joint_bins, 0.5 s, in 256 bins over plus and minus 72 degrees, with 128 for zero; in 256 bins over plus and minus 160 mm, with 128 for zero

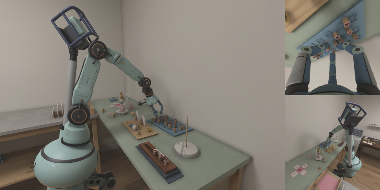R joints 7 3 117 2 25 -37, 477 -57 102, 39 -5 -92, 81 49 32, 28, tips 0 -22 146, 19 11 146, -19 11 147. Torso joints 135. Base. Camera -83 -887 458, 46 86 -22, 88 -47 -2

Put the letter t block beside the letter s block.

116 154 83 123 183 125 50 128 128 128 128 128 128 128 128 128 128 128 128 128
